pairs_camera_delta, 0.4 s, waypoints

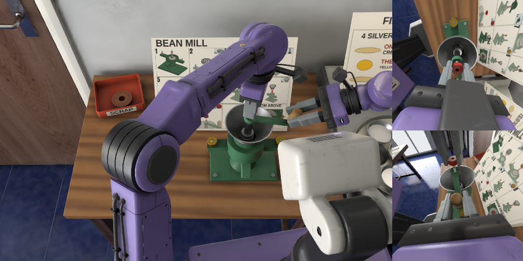R 241 -35 885, -87 26 41, 1 -84 54, 26. L 134 -55 860, 3 54 84, 33 -80 50, 27. Base. Camera 979, -3 -54 -84

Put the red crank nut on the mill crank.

R: position x=-6 y=-10 z=-16 rotation rx=-0.1 ry=+10.4 rz=-6.2 grip=-10 | L: position x=+0 y=+0 z=+0 rotation rx=+0.0 ry=+0.1 rz=+0.1 grip=-26 | base forward=+0 left=+0 turn_left=+0.0
